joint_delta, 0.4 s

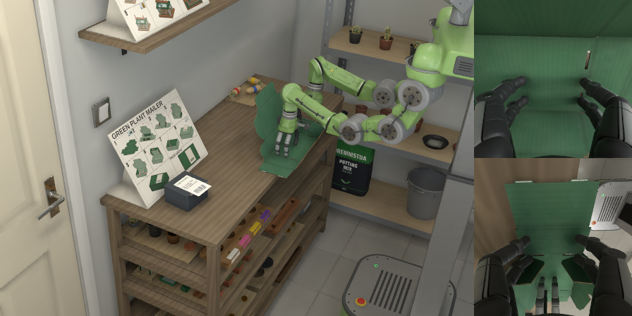R joints 3 5 51 49 147 133 -48, 558 -156 37, 0 26 -97, -100 0 0, 70, tips 18 -43 147, 18 43 147, -18 43 147, -18 -43 147. L joints -17 20 32 51 134 129 61, 575 44 17, 0 -1 -100, 0 100 -1, 84, tips 18 50 147, 18 -50 147, -18 -50 147, -18 50 147. Torso joints 741. Base. Camera -120 1999 1306, 36 -76 -55, -90 -44 2

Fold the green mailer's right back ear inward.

R500506497495499499500501t500500500i500500500m500500500r500500500 L497499483500508477514511t500502501i500492500m500498500r500499500 T499 B500500500
